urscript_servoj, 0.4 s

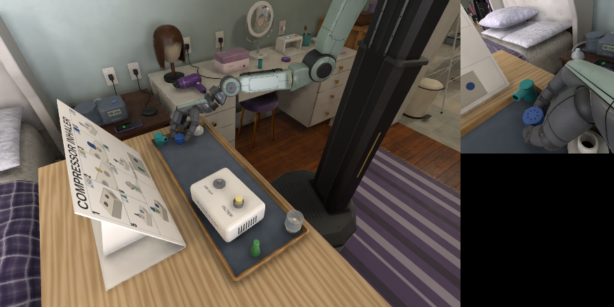R joints 1 7 81 16 -32 41, 708 68 33, 42 60 -68, 82 -58 0, 18, tips 19 31 149, 20 83 151, 8 52 89, -13 49 80. Torso joints 778. Camera 659 808 574, -14 -74 -66, -98 19 0
servoj([0.0205, 0.1160, 1.4082, 0.2832, -0.5560, 0.7185])
rq_move(215)
set_thumb([0.019, 0.031, 0.149])
set_index([0.020, 0.083, 0.151])
set_middle([0.008, 0.052, 0.089])
set_ring([-0.013, 0.049, 0.080])
set_torso([0.778])

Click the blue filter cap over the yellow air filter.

rq_move(254)
set_thumb([0.024, 0.070, 0.134])
set_index([0.027, 0.044, 0.135])
set_middle([0.008, 0.052, 0.085])
set_ring([-0.013, 0.049, 0.076])
